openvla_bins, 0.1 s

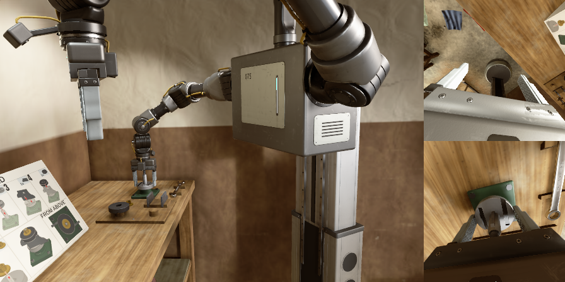R -320 205 1472, 3 99 17, 100 -2 -9, 80. L -188 -22 481, 4 99 16, -42 -13 90, 110. Base. Camera 489, -4 -99 -16

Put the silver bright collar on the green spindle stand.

129 129 128 128 128 128 217 128 128 128 128 128 128 255 128 128 128
